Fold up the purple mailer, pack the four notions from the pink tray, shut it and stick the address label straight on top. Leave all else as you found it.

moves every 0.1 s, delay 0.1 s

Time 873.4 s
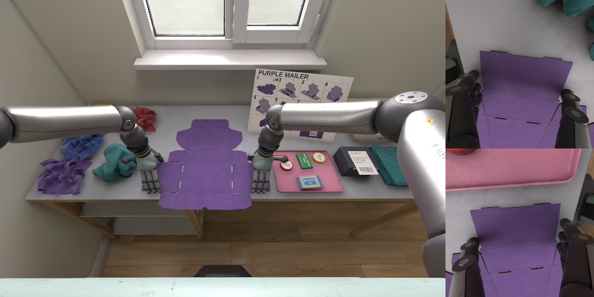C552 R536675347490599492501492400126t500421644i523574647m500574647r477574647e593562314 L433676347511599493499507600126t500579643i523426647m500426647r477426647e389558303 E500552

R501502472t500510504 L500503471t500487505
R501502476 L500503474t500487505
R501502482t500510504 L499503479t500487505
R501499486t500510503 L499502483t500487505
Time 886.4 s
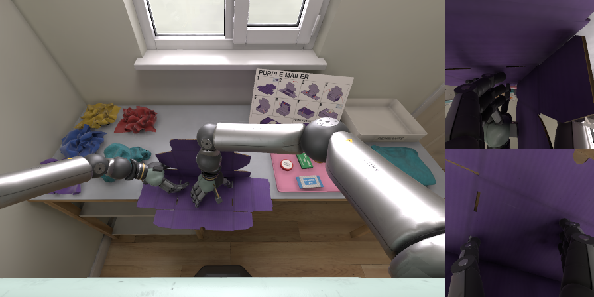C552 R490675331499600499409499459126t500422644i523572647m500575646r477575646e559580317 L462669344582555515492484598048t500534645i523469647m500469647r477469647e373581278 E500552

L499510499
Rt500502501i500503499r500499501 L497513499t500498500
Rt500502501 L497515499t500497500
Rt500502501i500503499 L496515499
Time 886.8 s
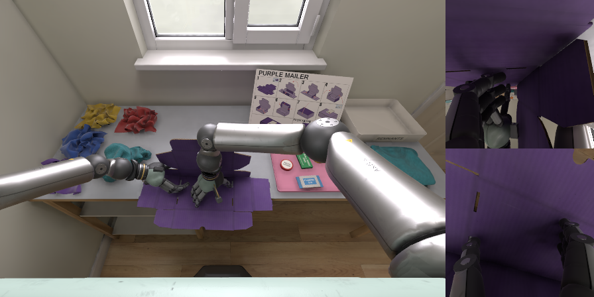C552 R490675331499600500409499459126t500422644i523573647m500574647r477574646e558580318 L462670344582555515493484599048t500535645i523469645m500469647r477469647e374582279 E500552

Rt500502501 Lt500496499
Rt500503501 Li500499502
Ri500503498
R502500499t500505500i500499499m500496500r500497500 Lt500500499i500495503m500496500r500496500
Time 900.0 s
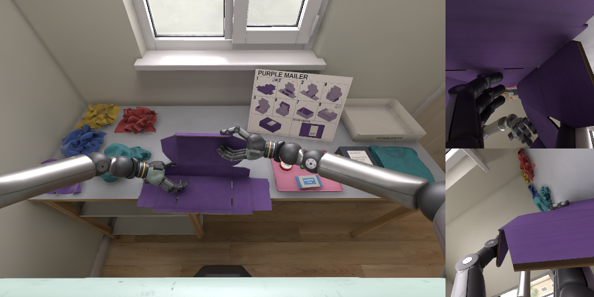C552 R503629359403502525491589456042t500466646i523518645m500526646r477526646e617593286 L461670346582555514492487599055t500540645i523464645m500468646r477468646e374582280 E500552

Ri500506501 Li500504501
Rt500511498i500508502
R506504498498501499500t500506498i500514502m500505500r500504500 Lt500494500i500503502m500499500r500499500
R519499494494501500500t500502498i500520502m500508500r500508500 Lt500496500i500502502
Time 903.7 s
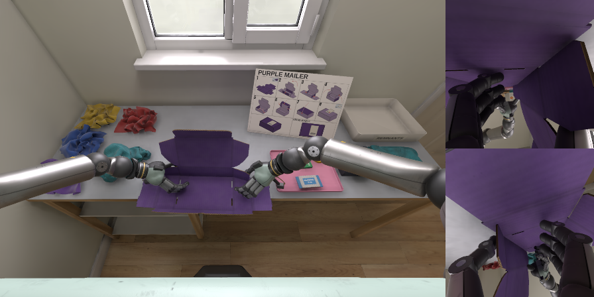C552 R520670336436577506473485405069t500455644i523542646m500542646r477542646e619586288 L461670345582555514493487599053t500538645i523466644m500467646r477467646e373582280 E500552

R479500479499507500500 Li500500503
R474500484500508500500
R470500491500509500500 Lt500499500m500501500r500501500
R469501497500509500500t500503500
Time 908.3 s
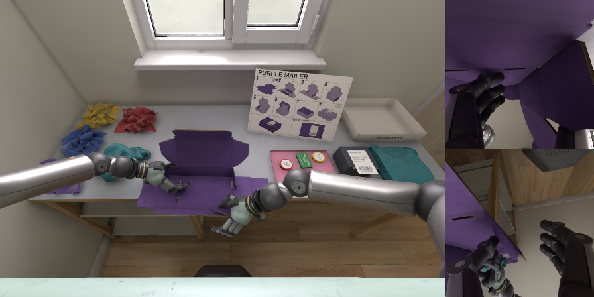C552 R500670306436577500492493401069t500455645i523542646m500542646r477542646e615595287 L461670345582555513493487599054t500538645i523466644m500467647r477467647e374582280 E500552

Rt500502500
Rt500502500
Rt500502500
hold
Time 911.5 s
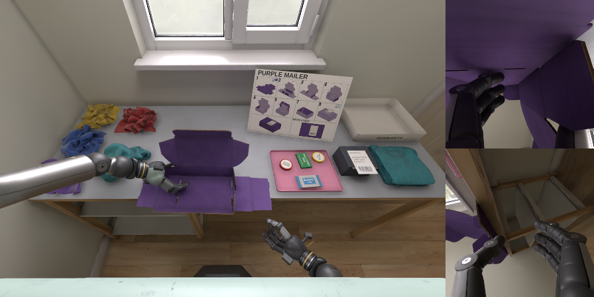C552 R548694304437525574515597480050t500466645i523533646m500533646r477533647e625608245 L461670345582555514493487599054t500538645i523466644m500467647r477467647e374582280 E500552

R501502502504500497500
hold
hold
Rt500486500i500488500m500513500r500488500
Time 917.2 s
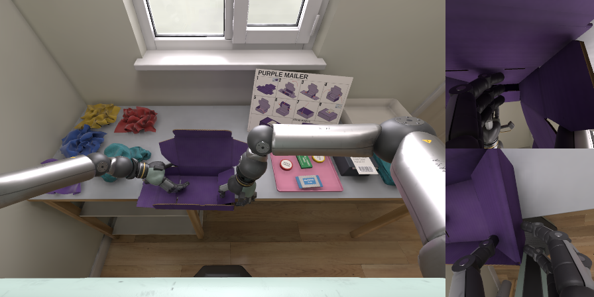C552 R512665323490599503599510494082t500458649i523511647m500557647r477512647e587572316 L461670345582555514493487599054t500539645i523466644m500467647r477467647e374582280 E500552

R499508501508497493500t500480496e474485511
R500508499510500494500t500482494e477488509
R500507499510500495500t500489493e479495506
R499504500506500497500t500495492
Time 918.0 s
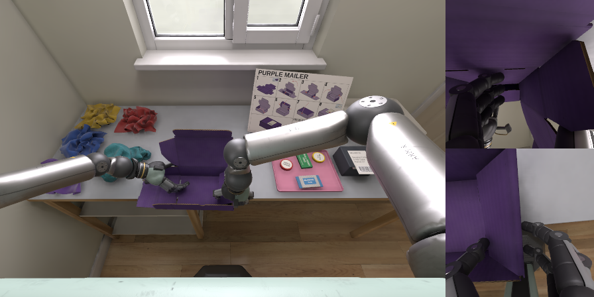C552 R511668324500598518600500497099t500441639i523512647m500557647r477512647e576567320 L461670345582555514493487599054t500539645i523466644m500467647r477467647e374582280 E500552

Ri500500499
R501501500t500514507i500499499
R502501500t500514506i500498499r500499500
R502501500t500512505i500497499
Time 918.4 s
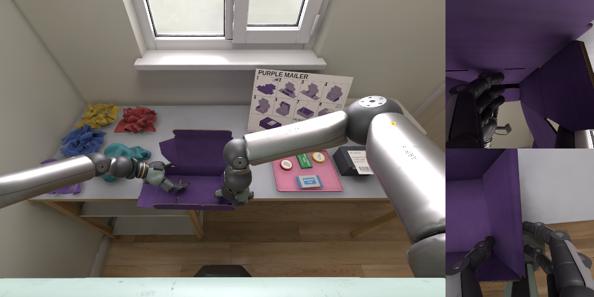C552 R511668323500598518600500498089t500451646i523512646m500557647r477512647e577567320 L461670345582555514493487599054t500539645i523466644m500467647r477467647e374582280 E500552

Rt500504504i500498500
Rt500494500i500499500
Rt500485495i500500501
Rt500491493
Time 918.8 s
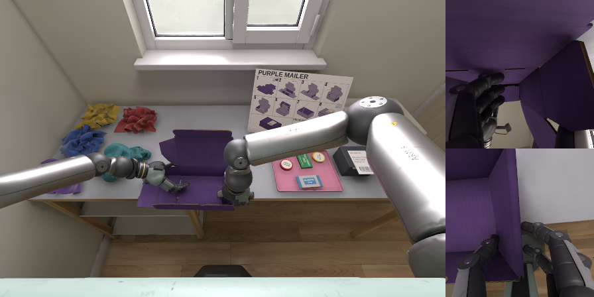C552 R511669323500598518600500498088t500452649i523511646m500557647r477511647e577567320 L461670345582555514493487599054t500539645i523466644m500467647r477467647e374582280 E500552

Rt500496492
Rt500496491
Rt500500493
Rt500508499i500497500m500490500r500497500
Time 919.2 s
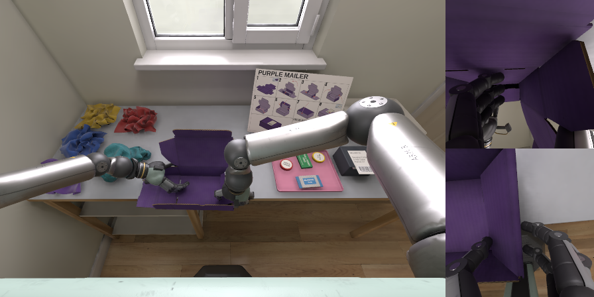C552 R511669323500598518600500497097t500443641i523511647m500557647r477511647e577567320 L461670345582555514493487599054t500539645i523466644m500467647r477467647e374582280 E500552

Rt500510504m500480501
Rt500508506m500483502
Rt500518505i500496499m500486502r500497500
Rt500518505i500494498m500487502r500496499
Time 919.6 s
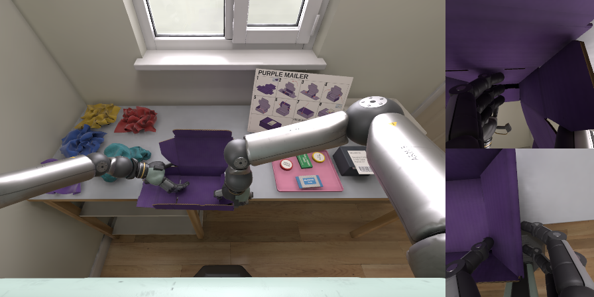C552 R511669323500598518600500497075t500448643i523510647m500541648r477509647e577567320 L461670345582555514493487599054t500539645i523466644m500467647r477467647e374582280 E500552

Rt500530498i500493497m500486501r500495498
Rt500533493i500492496m500486500r500494497
Rt500536488m500485499
Rt500533485i500493496m500485498r500495497
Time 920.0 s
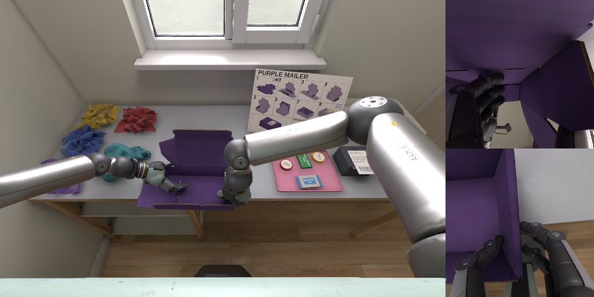C552 R511669323500598517600500497035t500474643i523508646m500526649r477508646e577568320 L461670345582555514493487599054t500539645i523466644m500467647r477467647e374582280 E500552

Rt500529486m500485498
Ri500492496m500489498
hold
hold
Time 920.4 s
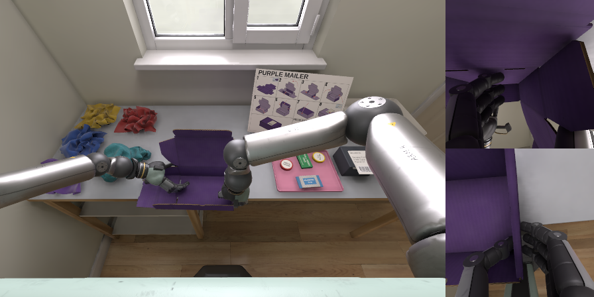C552 R511669323500598517600500497006t500487639i523509646m500511647r477509646e576568320 L461670345582555514493487599054t500539645i523466644m500467647r477467647e374582280 E500552

R502500500500501496500t500504500i500498499m500496498r500498499
R502501500500501493500t500506500i500491496m500489495r500491496e477492505
R501501501500501492500t500517493i500485493m500483492r500485493
R501502501500501492500t500522489i500483492m500483492r500483492e473491504
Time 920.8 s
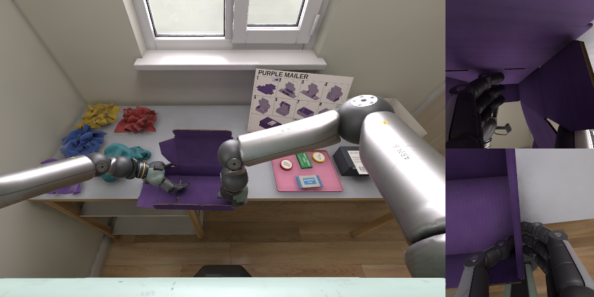C552 R511669323507598517600493496005t500486640i523509646m500508646r477508646e569566321 L461670345582555514493486599054t500539645i523466644m500467647r477467647e374582280 E500552

R501502501500501493500t500523488i500484493
R501502501500501494500r500485493e480493502 Lt500498500
R502503502
R502503502500500498500e491493501
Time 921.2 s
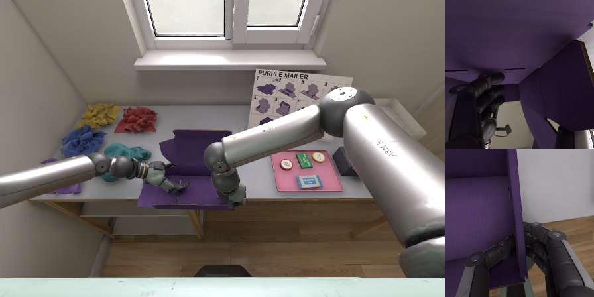C552 R511669323516597517599484495003t500488640i523508646m500508646r477508646e560562322 L462670345582555514493486599054t500539645i523466644m500467647r477467647e374582280 E500552

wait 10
Ri500484492m500485493
hold
Rt500523487
hold
hold
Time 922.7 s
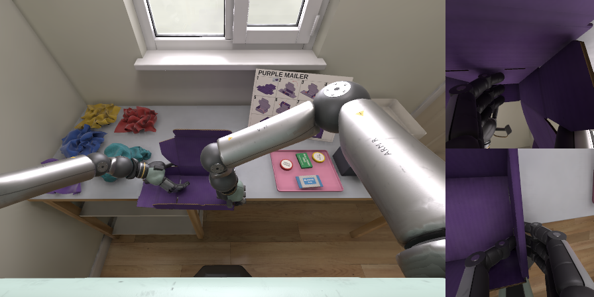C552 R511669324517597517598483495003t500488640i523508646m500508646r477508646e559561323 L461670345582555514493486599054t500539645i523466644m500467647r477467647e374582280 E500552

R503503501
R503503501500500502500
hold
R503504501499499503500
R503504502499499503500
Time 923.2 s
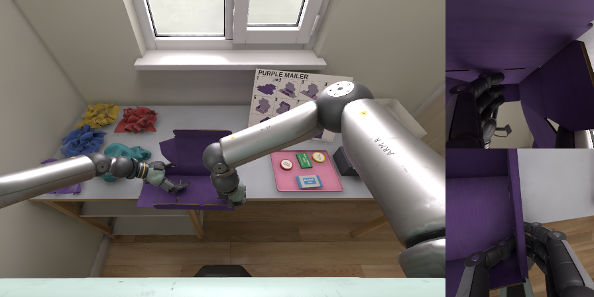C552 R511669324514598517599486496003t500488640i523508646m500508646r477508646e561561323 L461670345582555514493486599054t500539645i523466644m500467647r477467647e374582280 E500552

R503504501500500502500
R503506501500500502500m500486494
R503507501
R503509501
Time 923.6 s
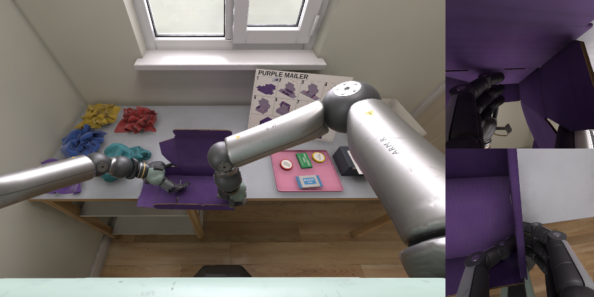C552 R511669324511598517599489496003t500488640i523508646m500508646r477508646e563561323 L461670346582555514493486599054t500539645i523466644m500467647r477467647e374582281 E500552

R503511501
R503511501t500521490m500482491r500484492
hold
hold
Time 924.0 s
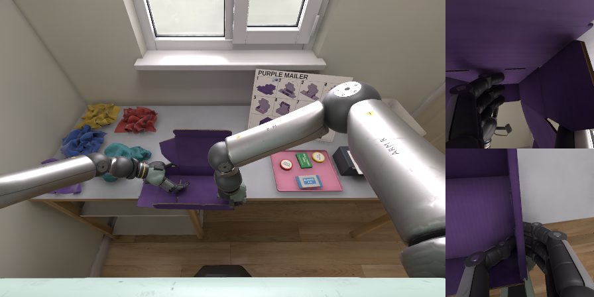C552 R511670324511598517599489496003t500488640i523508646m500508646r477508645e563561323 L461670346582555514493486599054t500539645i523467644m500467647r477467647e374582281 E500552

R503509501t500517492i500487494m500486493r500487494
R503508501500500501500t500507497i500495498m500494498r500495498
R503507501500500502500t500500499i500501500m500501500r500501500
R503506501500499503500t500499500
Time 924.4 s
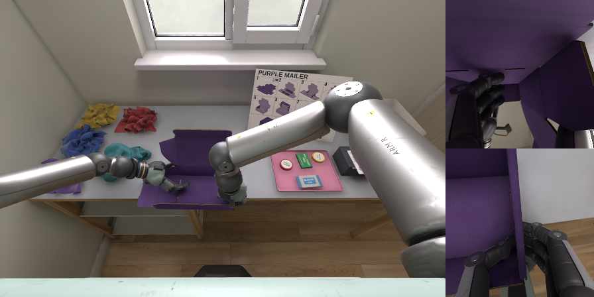C552 R511669324510598518599490496004t500486640i523509646m500508646r477508645e565561323 L461670346582555514493486599054t500539645i523467644m500467647r477467647e374582281 E500552

R502505501500499504500i500501500m500501500r500501500
R502502501501499506500i500501500m500501500r500501500
R502500500501499507500t500499500i500503500m500503500r500503500
R501500500501499507500t500492502i500509500m500508500r500509500
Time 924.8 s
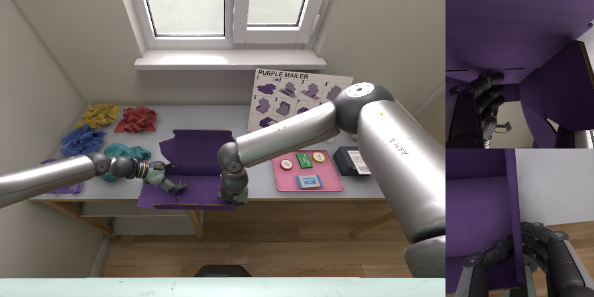C552 R511670324501598519600500498009t500484640i523511646m500511646r477511646e571561322 L461670345582555514493487599054t500539645i523466644m500467647r477467647e374582280 E500552

R501500500501498507500t500483504i500515501m500515500r500516501
R501499500501498506500t500476504i500517501m500518500r500518501
R500499500501499505500i500516501m500517500r500517501
R500499500t500484501i500514500m500515500r500514500
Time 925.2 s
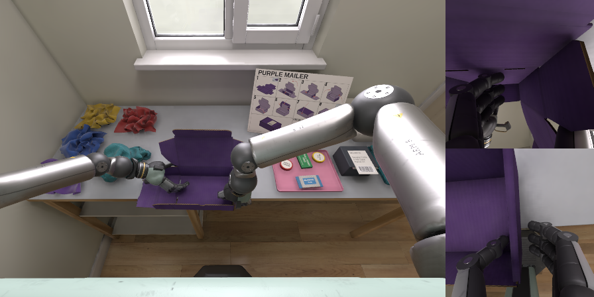C552 R511670324493598521600507500044t500465644i523527647m500527646r477528647e579562320 L461670345582555514493487599054t500539645i523466644m500467647r477467647e374582280 E500552

R500499499500500502500t500487501i500513500m500513500r500513500
R499498500t500487500i500513500m500513500r500512500
R499499501500500499500t500487500i500513500m500513500r500512500
R498499502t500489500i500511500m500510500r500510500
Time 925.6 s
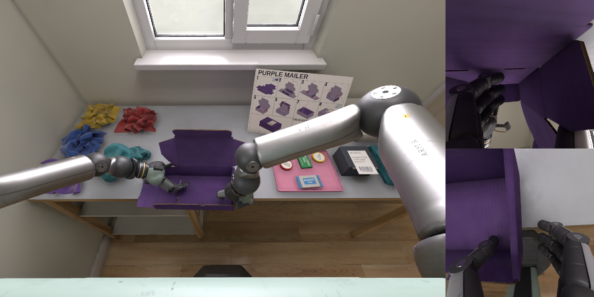C552 R511669324492597521600508500074t500451645i523542647m500542647r477542647e579561320 L461670345582555514493486599054t500539645i523466644m500467647r477467647e374582280 E500552

R497500504501501498500t500494500r500507500
R497501505501501497500t500498500m500503500
R496501505501501496500t500501500
R495501506501501496500t500502500
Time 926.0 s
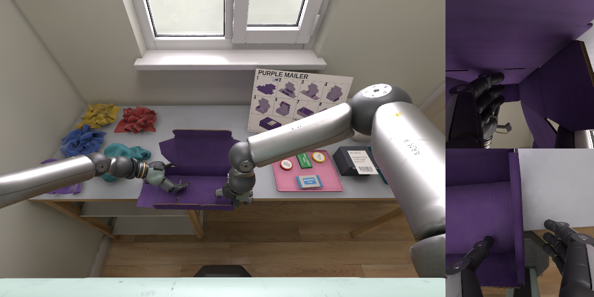C552 R509669326497597522600503498085t500446645i523549647m500548647r477548647e574561321 L461670345582555514493487599054t500539645i523466644m500467647r477467647e374582280 E500552

R494502507501501496500t500502500
R495503507501501496500t500503500
R495502506502501496500
R495502506502501496500
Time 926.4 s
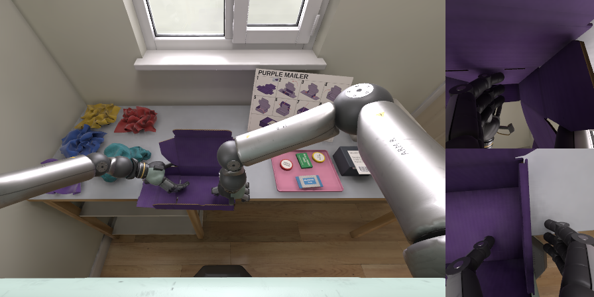C552 R507670329503597524600497497082t500449645i523549647m500548647r477549647e567562322 L461670345582555514493487599054t500539645i523466644m500467647r477467647e374582280 E500552

R495502506501501496500
R495503506501500496500
R497505504501500497500
R500507503501501498500
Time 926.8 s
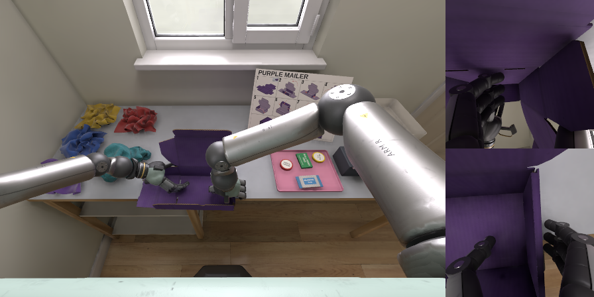C552 R506672331508596525600493496082t500449645i523549647m500548647r477549647e560563322 L461670345582555514493487599054t500539645i523466644m500467647r477467647e374582280 E500552

R502508501
R503509501
R503508500
hold
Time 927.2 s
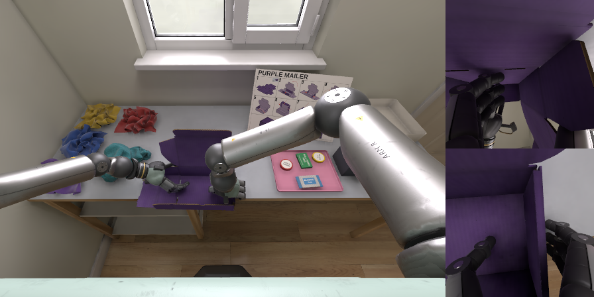C552 R506673332507596526600494495082t500449644i523549647m500548647r477549647e561564322 L461670345582555514493486599054t500539645i523467644m500467647r477467647e374582280 E500552

hold
hold
R502506500t500501501 L498507499m500499500r500499500
L498500500
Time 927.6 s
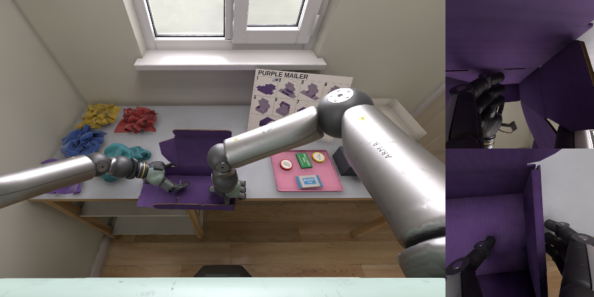C552 R506673331506596526600495495082t500449644i523549647m500548647r477549647e562564322 L461670345582556514493487599054t500539645i523467645m500467647r477467647e374582280 E500552

L492492500t500499500i500497502m500498500r500498500
L485485499m500498500r500498500
L479480498m500498500r500498500
L474481496t500499499
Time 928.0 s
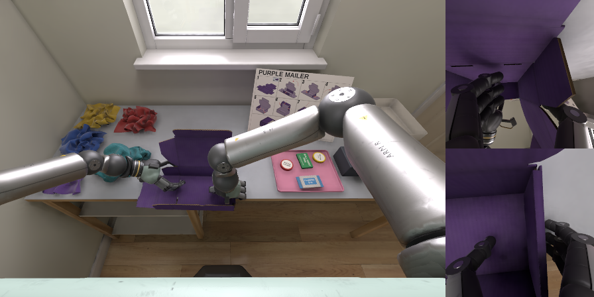C552 R506673330506596526600495496081t500450645i523549647m500548647r477549647e563564321 L454663344581556515492484598056t500539645i523464647m500465647r477465647e370577275 E500552

L473483497499500501500t500498499
L475487498496499503500
Rt500500502 L481496502491497506500
L488505504485496510500
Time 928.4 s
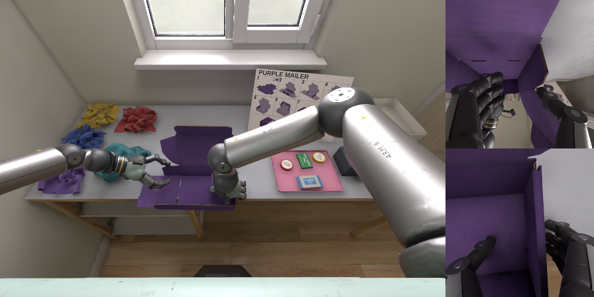C552 R506673331506596526600495496081t500450645i523549647m500548647r477549647e563564322 L444660344577563512490494599055t500538645i523464647m500465647r477465647e367572273 E500552

L495513507480495514500
Rt500500501 L498517509478494516500
L499517502484497511500
L502507501494499504500t500500501
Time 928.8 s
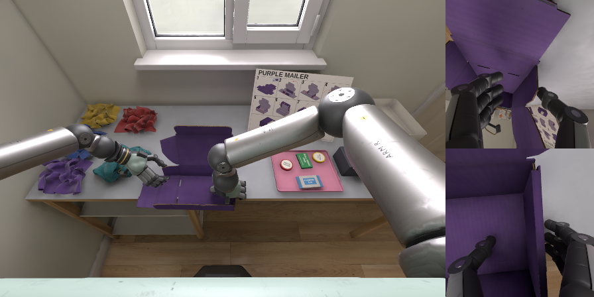C552 R506673330506596526600495496081t500449646i523549647m500548647r477549647e562564321 L442666346565576499484515598055t500537644i523464647m500464647r477464647e373572284 E500552

hold
hold
L501500500
Rt500499500
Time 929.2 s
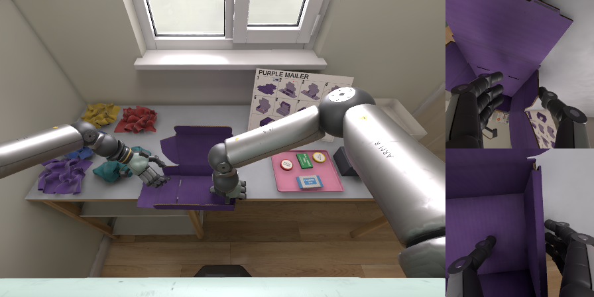C552 R506673331506596526600495496081t500450646i523549647m500548647r477549647e563564321 L442666346564577499483516597055t500538645i523464647m500464647r477464647e374572284 E500552

L504505499
L508514497e506506506
L511516490500499500500e502506500
L510509480501497500500
